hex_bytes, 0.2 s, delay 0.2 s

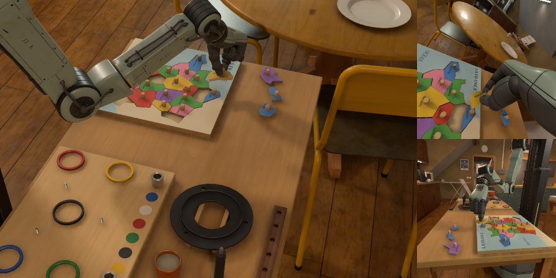R 79 933 1280, 2 100 2, 60 -3 80, 0, tips 19 42 148, 22 67 150, 8 54 76, -14 51 67. Base. Camera 1019, 3 68 73, 100 -4 0

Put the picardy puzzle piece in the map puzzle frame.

8BB74C8447FF81847BFFF800800800800800800800800800800800800800800800
